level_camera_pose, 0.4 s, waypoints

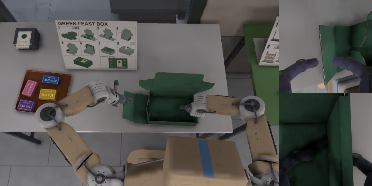R 302 1295 382, 10 94 32, 99 -6 -13, 44, tips 0 -29 128, 0 31 131. L -76 1184 382, 26 95 19, 97 -24 -9, 24, tips 0 20 130, 0 -20 131. Base. Camera 1297, 1 94 34, 100 -1 0
R576824346510594532599494487044t500500500i500500500 L481796345526595519597476491024t500500500i500500500 B500500500

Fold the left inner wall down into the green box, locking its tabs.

R576825345511594532599492488049t500495504i500501500 L481798345525595519597476491040t500508500i500492500
